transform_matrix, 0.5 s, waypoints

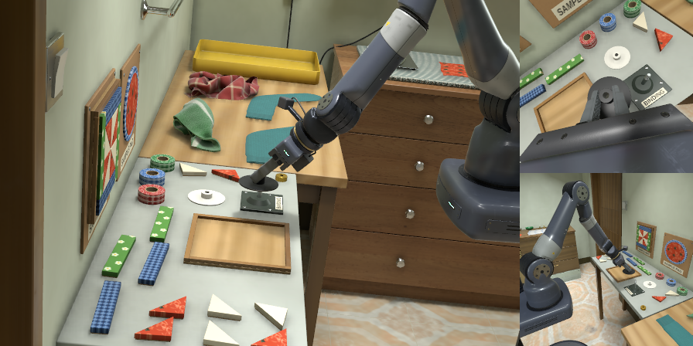R 583 58 108, 59 -27 -76, -42 -91 0, 24. Base. Camera 728 1629 736, -9 -93 -37, -99 5 11
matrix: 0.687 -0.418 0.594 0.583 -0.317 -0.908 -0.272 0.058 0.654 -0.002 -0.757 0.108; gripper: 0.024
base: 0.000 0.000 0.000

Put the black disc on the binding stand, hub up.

matrix: 0.657 -0.488 0.575 0.572 -0.368 -0.873 -0.321 -0.036 0.658 -0.001 -0.753 0.104; gripper: 0.001
